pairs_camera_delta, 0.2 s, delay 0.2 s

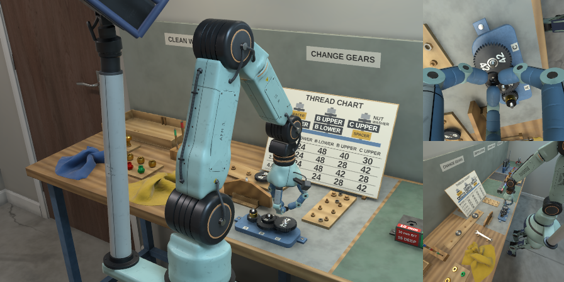R 206 192 1444, 7 91 40, -100 7 0, 16, tips 0 -17 132, 14 7 133, -14 8 133. Base. Camera 863, -7 -91 -40

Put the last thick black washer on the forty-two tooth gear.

position x=+3 y=+28 z=+13 rotation rx=+0.1 ry=+0.4 rz=+0.1 grip=-15 thumb thumb_x=+0 thumb_y=+4 thumb_z=-2 index index_x=-7 index_y=-3 index_z=-4 middle middle_x=+7 middle_y=-3 middle_z=-5 | base forward=+0 left=+0 turn_left=+0.0
